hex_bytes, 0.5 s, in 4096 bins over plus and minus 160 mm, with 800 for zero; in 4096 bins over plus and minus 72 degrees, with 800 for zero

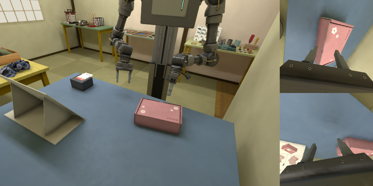R -86 459 832, -3 86 -51, 97 15 18, 69. L 204 460 705, -24 81 -54, -21 -59 -78, 55. Base. Camera 586, 3 55 83, 100 -6 0

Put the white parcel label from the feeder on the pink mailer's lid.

A653E677D8A370E609771800800800800800800801800800800
